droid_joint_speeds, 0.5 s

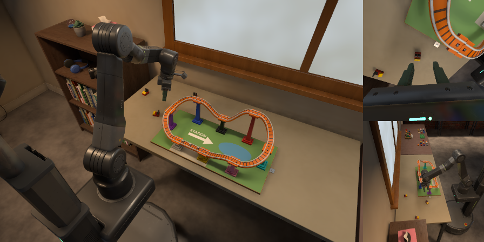R joints -11 36 79 10 69 63, 554 69 963, -11 15 -98, -83 -55 1, 43. Torso joints 437. Base. Camera -219 -522 1706, 61 38 -70, 51 -86 -2

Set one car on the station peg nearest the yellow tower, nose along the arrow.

[-0.11, 0.27, 0.11, 0.24, -0.41, 0.27, 0.61, 0.000, 0.000, 0.000, 0.000]
